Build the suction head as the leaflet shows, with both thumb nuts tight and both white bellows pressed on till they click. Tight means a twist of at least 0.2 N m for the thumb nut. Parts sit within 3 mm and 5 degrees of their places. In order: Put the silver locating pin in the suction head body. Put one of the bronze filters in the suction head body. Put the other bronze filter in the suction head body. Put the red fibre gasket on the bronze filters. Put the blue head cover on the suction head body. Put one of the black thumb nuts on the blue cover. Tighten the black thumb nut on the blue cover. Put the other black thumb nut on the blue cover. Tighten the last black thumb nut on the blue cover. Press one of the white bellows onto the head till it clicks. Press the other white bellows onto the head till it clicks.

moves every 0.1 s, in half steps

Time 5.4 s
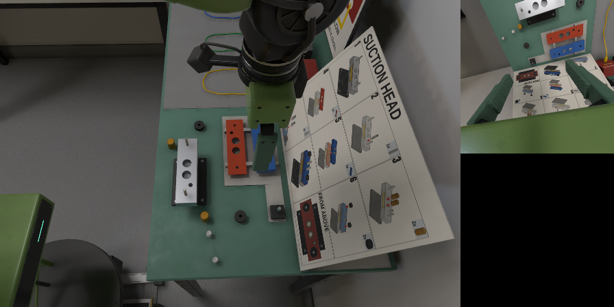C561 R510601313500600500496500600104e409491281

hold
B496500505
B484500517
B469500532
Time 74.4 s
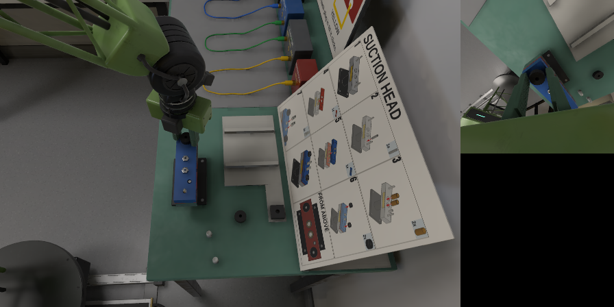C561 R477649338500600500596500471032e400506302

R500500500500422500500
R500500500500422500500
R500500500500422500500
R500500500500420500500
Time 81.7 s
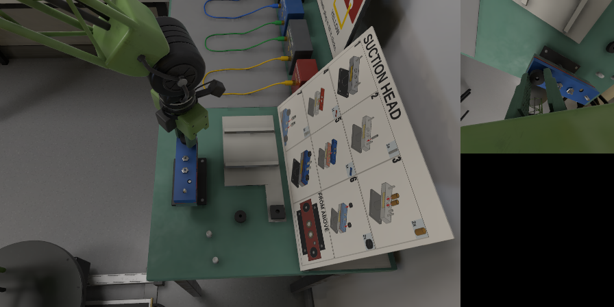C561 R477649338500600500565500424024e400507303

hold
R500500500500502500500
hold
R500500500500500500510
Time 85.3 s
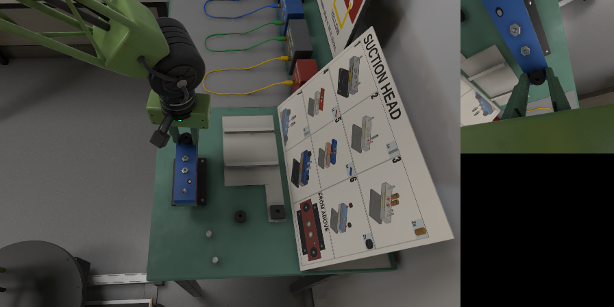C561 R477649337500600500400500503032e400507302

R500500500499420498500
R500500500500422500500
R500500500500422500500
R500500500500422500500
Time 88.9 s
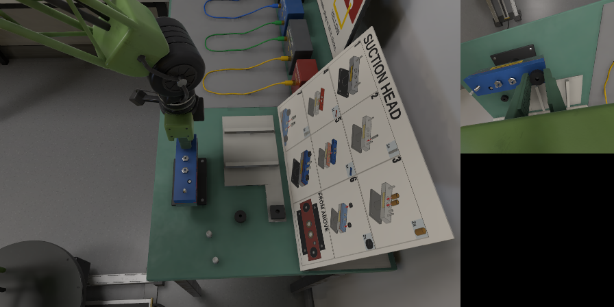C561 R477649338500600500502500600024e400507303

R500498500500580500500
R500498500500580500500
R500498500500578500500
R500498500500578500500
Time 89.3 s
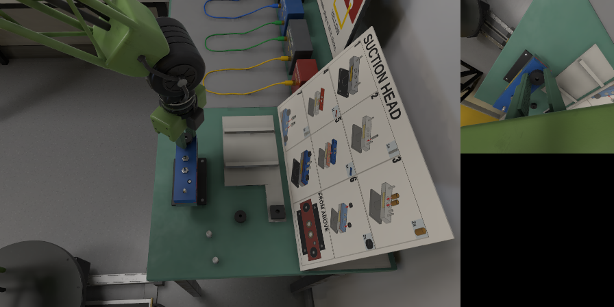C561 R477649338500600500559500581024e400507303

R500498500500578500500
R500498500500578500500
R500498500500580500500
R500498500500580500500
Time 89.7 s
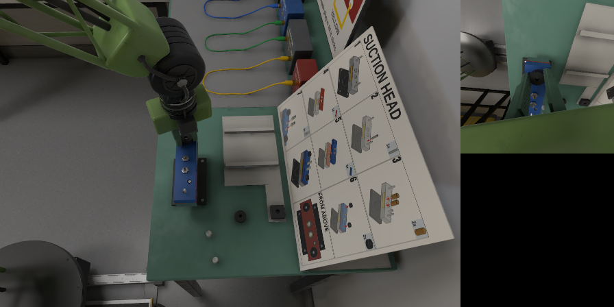C561 R477649338500600500595500533024e400507303

R500498500500578500500
R500498500500580500500
R500498500500580500500
R500498500500580500500
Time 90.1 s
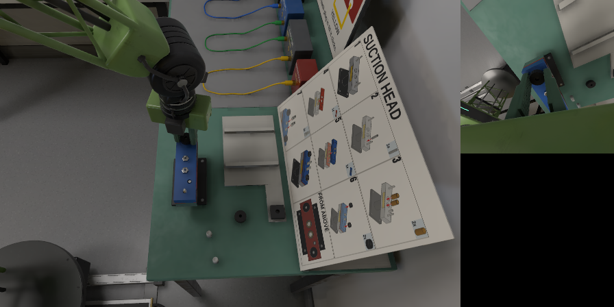C561 R477649338500600500597500474024e400507303

R500498500500582500500
R499498498500582500500
R499498498500576500500
R500500500500548500500
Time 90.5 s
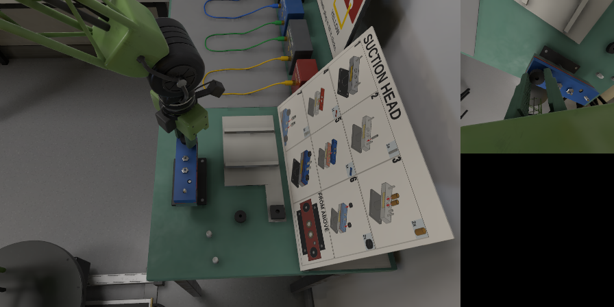C561 R477649337500600500566500425025e400507302

R500500500500518500500
hold
hold
R500500500500500500513
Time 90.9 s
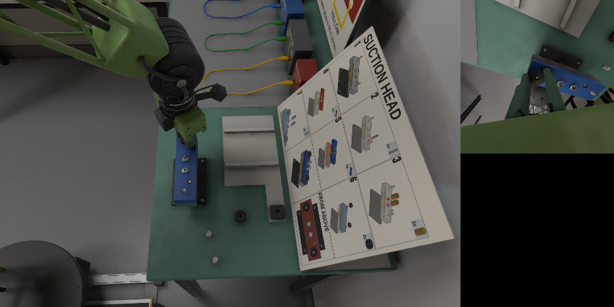C561 R477649338500600500560500420024e400507302

hold
hold
hold
R500492500500496500500
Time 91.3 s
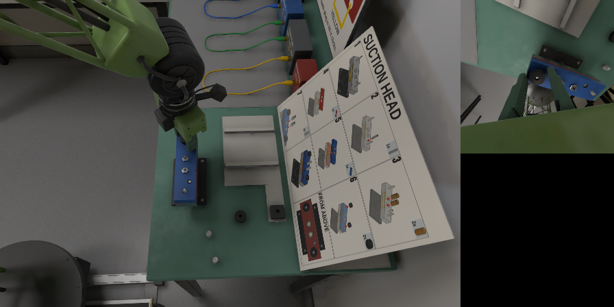C561 R477649337500600500560500420037e400507302

R500478500500488500500
R502458496500474500500
R508442491500458500500
R521452474500444500500
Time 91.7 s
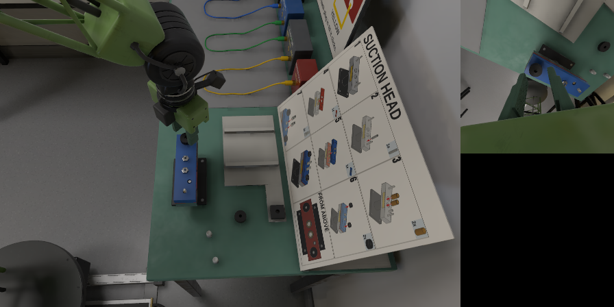C561 R477640337500600500575500433037e396504300

R539482453500436500500
R553510437500434500500
R552530436500434500500
R550542437500434500500
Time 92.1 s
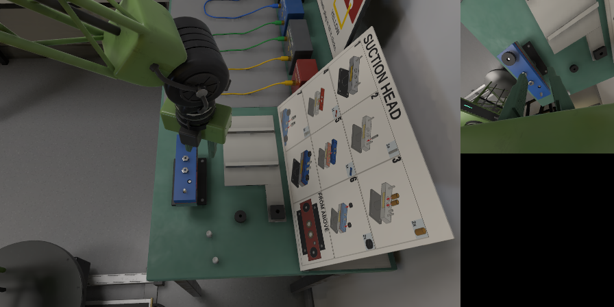C561 R487641324500600501597500477037e402506294

R551548439499432498500
R550552440499430498500
R547556442500430500500
R547558442500432500500
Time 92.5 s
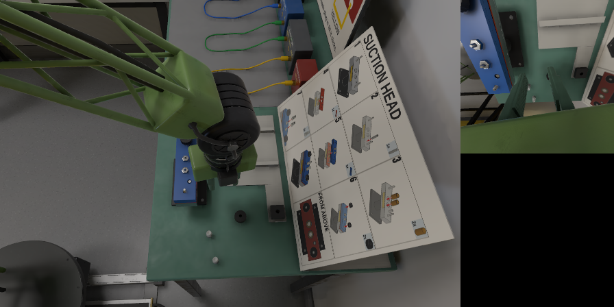C561 R498652311500600500595500530037e414513290

R541556449499436498500
R536552458499442498500
R525542471499456498500
R514530482500472500500
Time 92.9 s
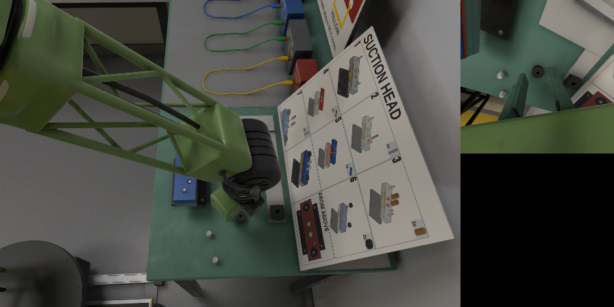C561 R506664301500600500574500567037e425520286

R505516494500486500500
hold
hold
hold
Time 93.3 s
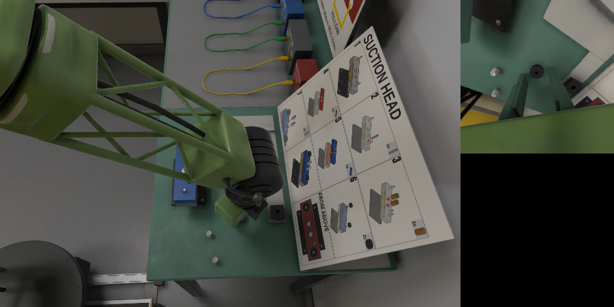C561 R507666301500600500570500572037e426521286

R499510498
R499520498
R500524500
R500520500
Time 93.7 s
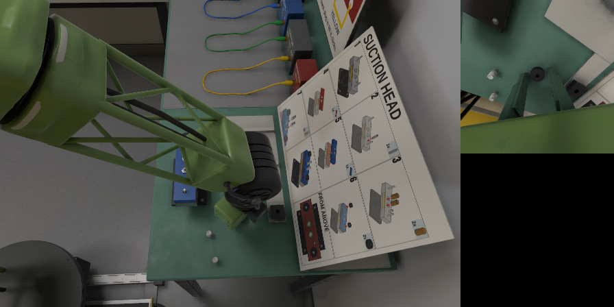C561 R507669300500600500570500571037e428522286

R500512500
hold
hold
R500500500500500500463
hold
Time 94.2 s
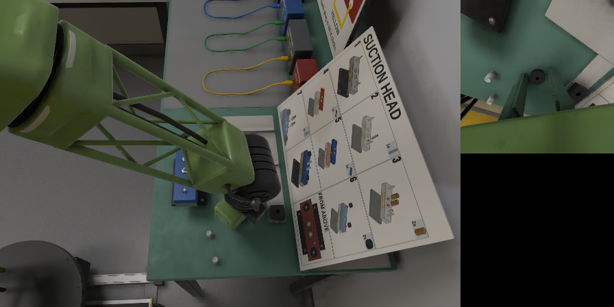C561 R507671301500600500570500571037e429523286

hold
hold
hold
hold
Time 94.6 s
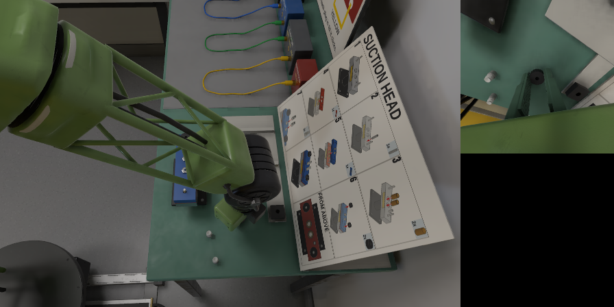C561 R507671301500600500570500571024e429523286

R500498500500498500500
R496486501500490500500
R491470502500478500500
R475452506500456500500
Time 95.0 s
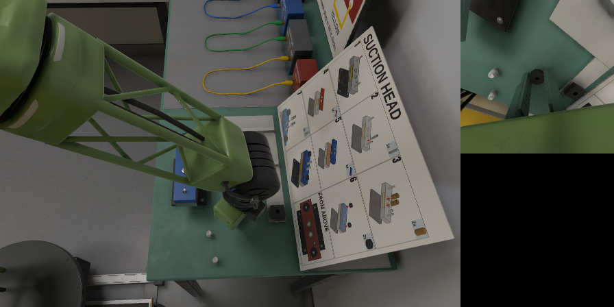C561 R506668301500600500564500577024e427521286

R458440511500436500500
R445434514500426500500
R442436513500422500500
R439440516498420501500
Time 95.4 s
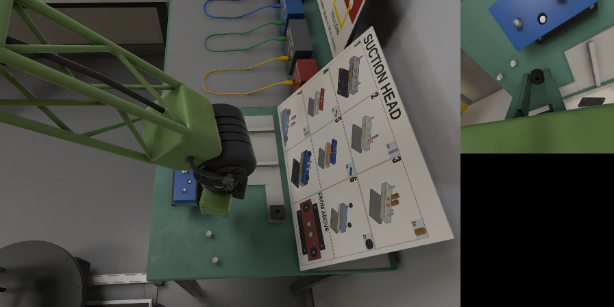C561 R495654303501600500514500599024e412511286

R436444515498422501500
R436454515500426503500
R441464515501432502500
R457488510501450502500
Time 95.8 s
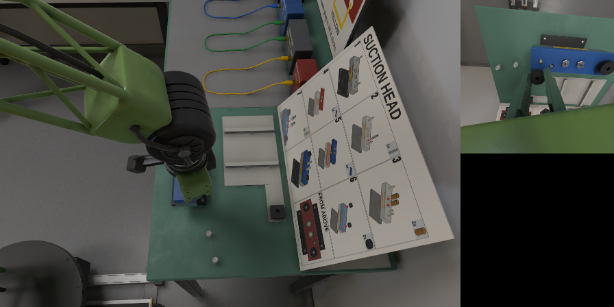C561 R483644306500600500464500593024e398502286

R475506504500468500500
R492512503500484500500
R497504502
hold
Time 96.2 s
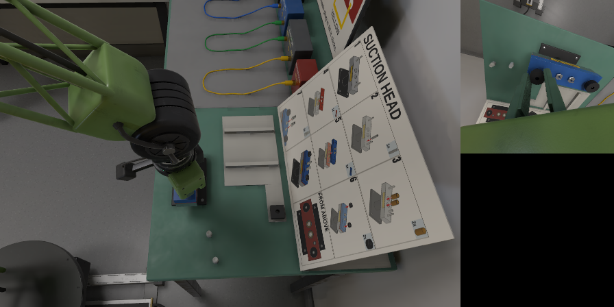C561 R478645308500600500445500584024e396502286

hold
R500506500
R500512500498500501500
R500516500
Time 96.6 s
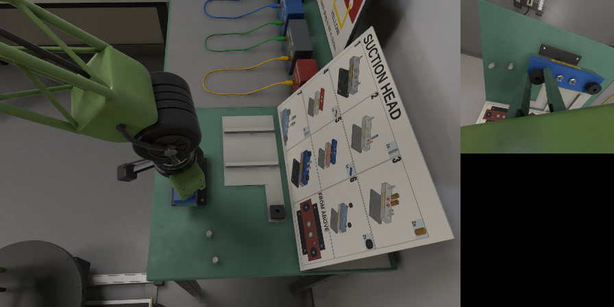C561 R478647308500600499445500584024e397502287

R500516500
hold
hold
R500502500500532500500
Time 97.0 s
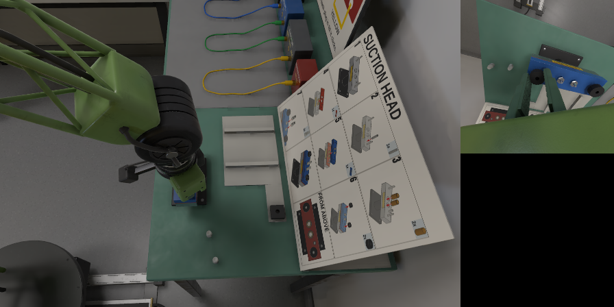C561 R478648308500600499448500586024e399503287

R500502500500566500500
R500502500500578500500
R500502500500578500500
R500502500500578500500
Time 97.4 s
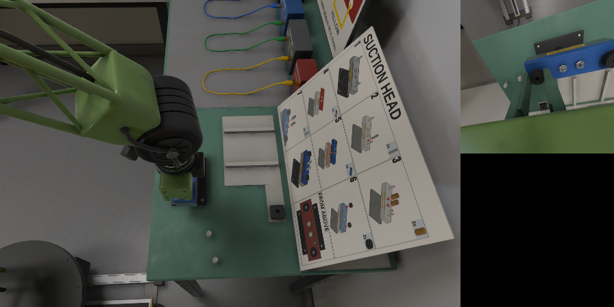C561 R478648308499600499496501600024e399503287

R500502500500578500500
R500502500500578500500
R500502500500578500500
R500502500500578500500
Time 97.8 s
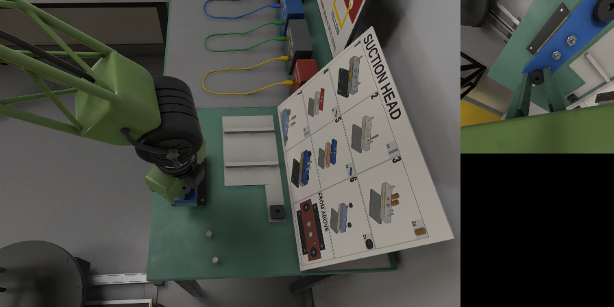C561 R478648308499600500559501581024e399503287

R500502500500578500500
R500502500500578500500
R500502500499578498500
R500502500499576498500
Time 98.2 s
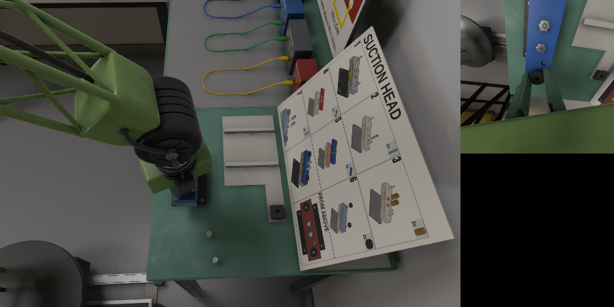C561 R478648308500600500594500535024e399503287

R500502500500576500500
R500502500500578500500
R500502500500578500500
R500502500500578500500
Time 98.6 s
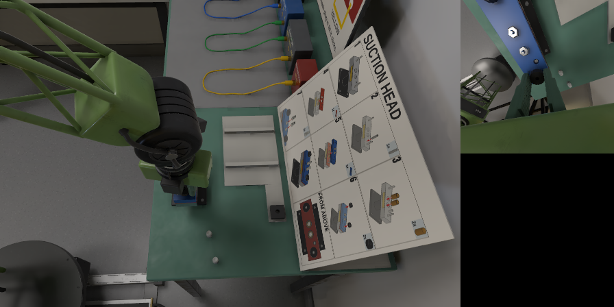C561 R478648308500600500597500477024e399503287

R500502500500578500500
R500502500500578500500
R500500500500578500500
R500500500500578500500
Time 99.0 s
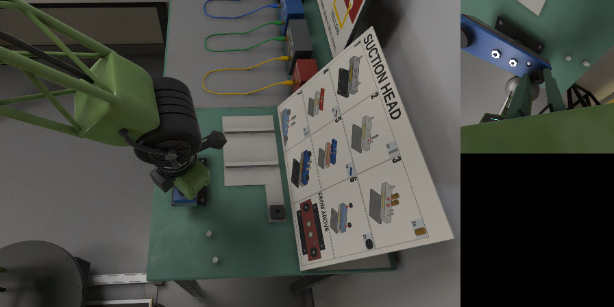C561 R478648308500600500568500426024e399503287

R500500500500572500500
R500500500500544500500
hold
R500500500500502500500
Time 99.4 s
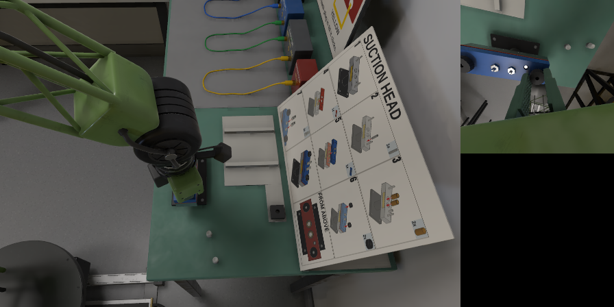C561 R478648308500600500546500411024e399503287

hold
R500500500500500500510
R500500500500500500508
hold
hold
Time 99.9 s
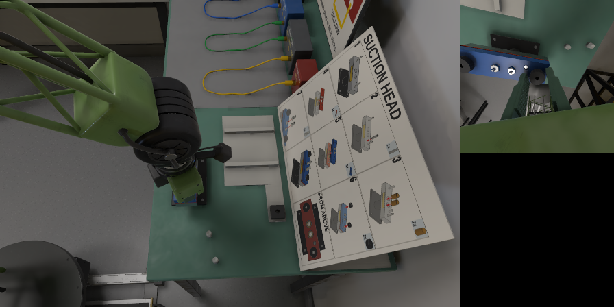C561 R478648308500600500545500411032e398503287

R500500500500494500500
R500500500500466500500
R500500500500438500500
R500500500500424500500
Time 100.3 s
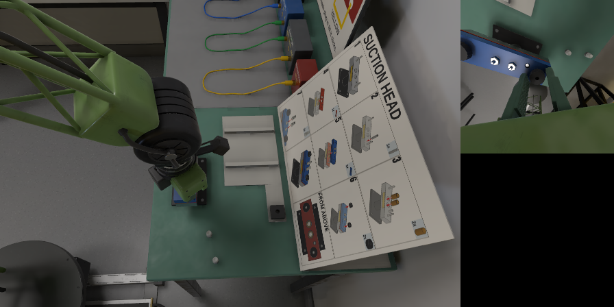C561 R478648308500600500566500425032e398503287

R500500500500420500500
R500500500500420500500
R500500500500422500500
R500500500500422500500
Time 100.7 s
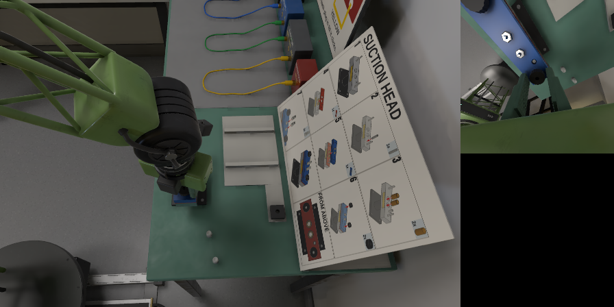C561 R478648308500600500597500477032e399503287

R500500500500422500500
R500500500500420500500
R500500500500420500500
R500500500500422500500
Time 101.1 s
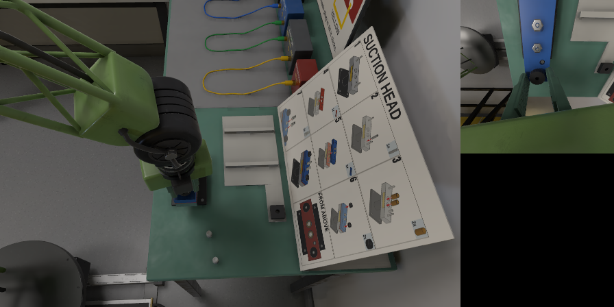C561 R478648308500600500593500537032e399503287

R500500500500422500500
R500500500500422500500
R500500500500420500500
R500502500500420500500
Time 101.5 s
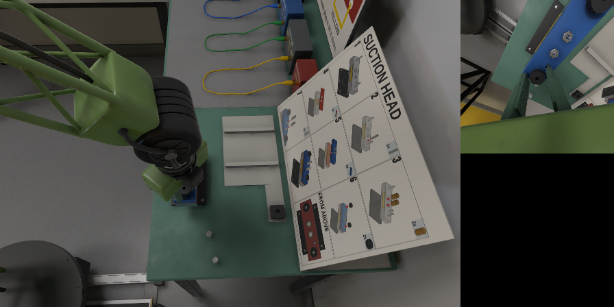C561 R478648308500600500561500579032e398503287

R500502500500422500500
R500500500500422500500
R500498500500422500500
R500500500500422500500
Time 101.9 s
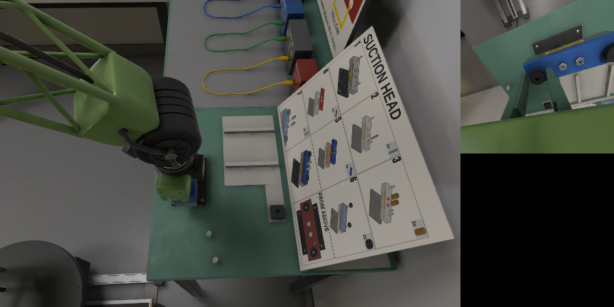C561 R478648308500600500498500600032e399503287

R500500500500420500500
R500500500500420500500
R500500500500422500500
R500500500500422500500
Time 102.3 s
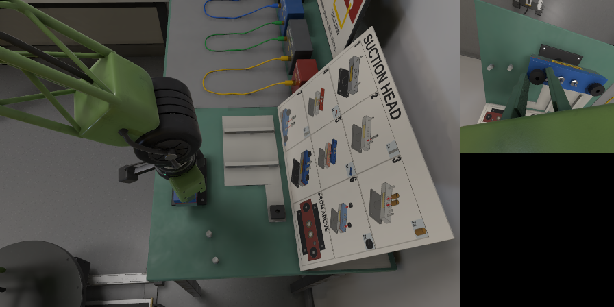C561 R478648308500600500441500581032e399503287

R500500500500420500500
R499500498500420500500
R500500500500422500500
R500500500500422500500
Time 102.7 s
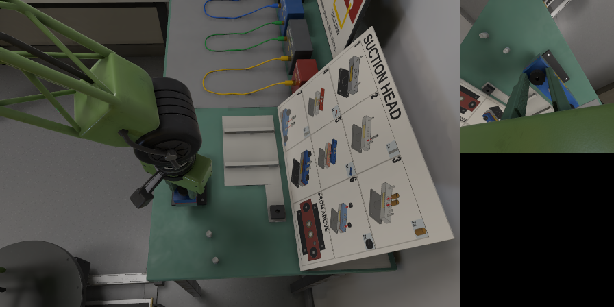C561 R478648307500600500405500532032e399503287

R500500500499422498500
R500500500499422498500
R500500500500420500500
R502502499500420500500
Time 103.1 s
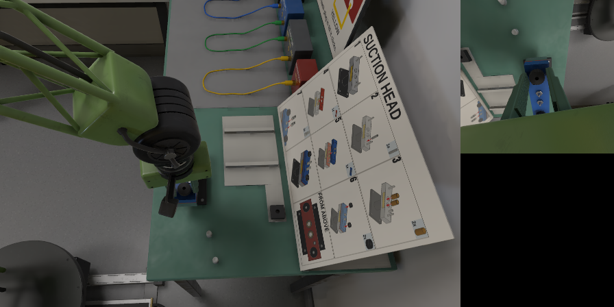C561 R478648307500600500404500472032e398503287

R500500500500422500500
R500500500500422500500
R500500500500420500500
R500500500500420500500
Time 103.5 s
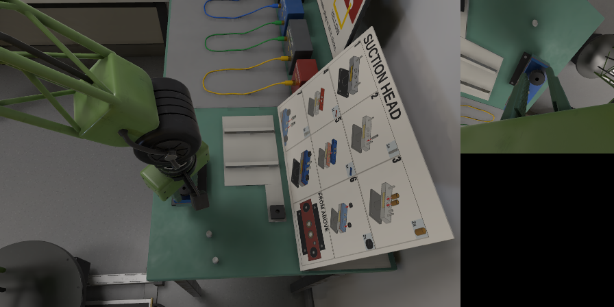C561 R478648307500600500438500422032e399503287

R500500500500422500500
R500500500500422500500
R500500500500426500500
R500500500500454500500
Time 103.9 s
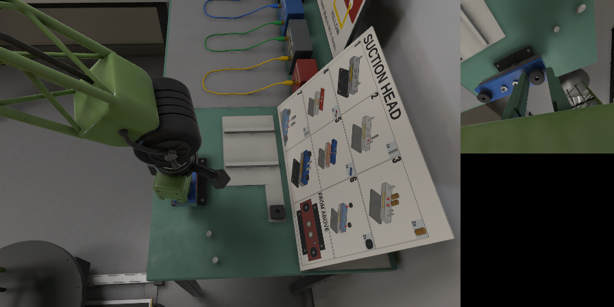C561 R478648307500600500492500400032e399503287

R500500500
hold
hold
R500500500500500500468
